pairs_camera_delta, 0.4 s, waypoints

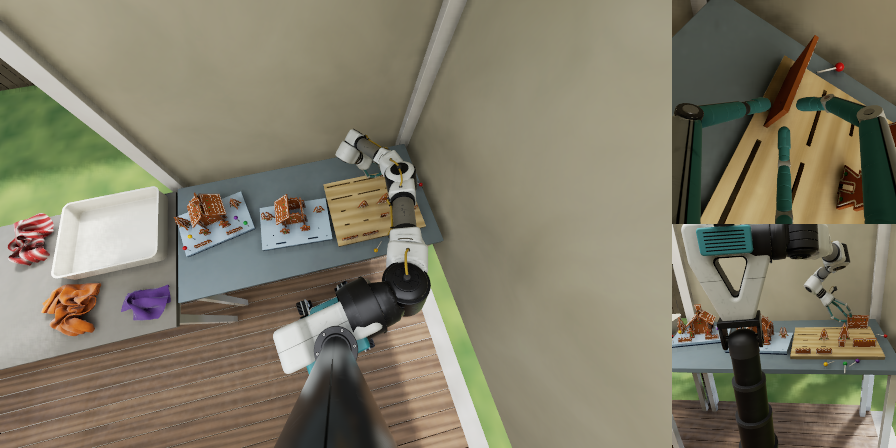R 246 -287 1301, 69 10 72, 23 91 -35, 34, tips 0 -24 199, 20 11 199, -20 11 199. Base. Camera 1186, 0 -36 -93

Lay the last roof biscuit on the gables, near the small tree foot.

position x=+6 y=+0 z=+7 rotation rx=+0.0 ry=+0.0 rz=+0.0 grip=-11 thumb thumb_x=+0 thumb_y=+5 thumb_z=+0 index index_x=-6 index_y=-3 index_z=+0 middle middle_x=+5 middle_y=-3 middle_z=+0 | base forward=+0 left=+0 turn_left=+0.0
